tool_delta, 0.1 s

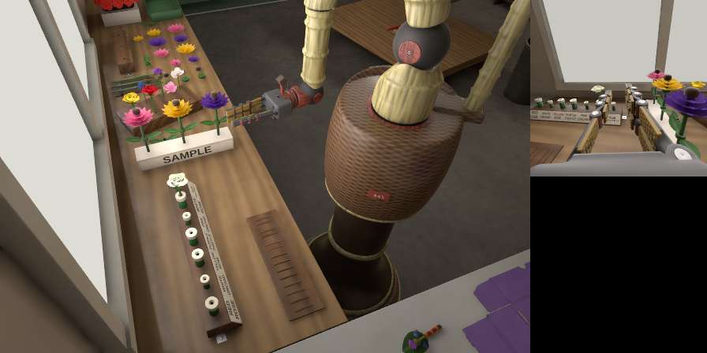R -90 701 897, -88 2 -48, -48 0 88, 28. Base. Camera 1772, 0 73 68, 100 0 0

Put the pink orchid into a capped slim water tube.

R521546454489501500500 B500500500
